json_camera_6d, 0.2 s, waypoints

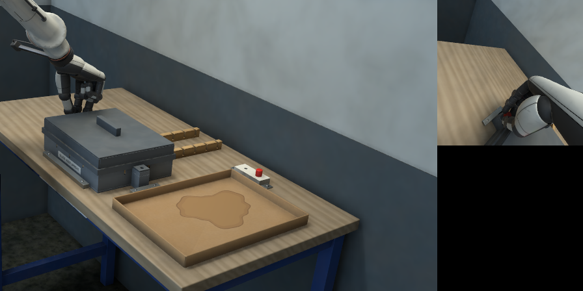R -397 -85 1717, -5 94 35, 43 -29 85, 5, tips 21 52 177, 33 76 177, 9 80 178, -14 61 80, -31 59 73. Base. Camera 690, 12 -92 -38
{"arm": {"position": [-0.397, -0.085, 1.717], "rotation": [-0.900, -0.194, 0.391, 0.434, -0.295, 0.851], "gripper": 0.005, "thumb": [0.021, 0.052, 0.177], "index": [0.033, 0.076, 0.177], "middle": [0.009, 0.080, 0.178], "ring": [-0.014, 0.061, 0.080], "little": [-0.031, 0.059, 0.073]}, "base": [0.000, 0.000, 0.000]}

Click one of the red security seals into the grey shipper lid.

{"arm": {"position": [-0.399, -0.076, 1.722], "rotation": [-0.900, -0.195, 0.390, 0.433, -0.293, 0.852], "gripper": 0.000, "thumb": [0.022, 0.083, 0.165], "index": [0.031, 0.065, 0.173], "middle": [0.008, 0.066, 0.171], "ring": [-0.014, 0.061, 0.079], "little": [-0.030, 0.059, 0.073]}, "base": [0.000, 0.000, 0.000]}
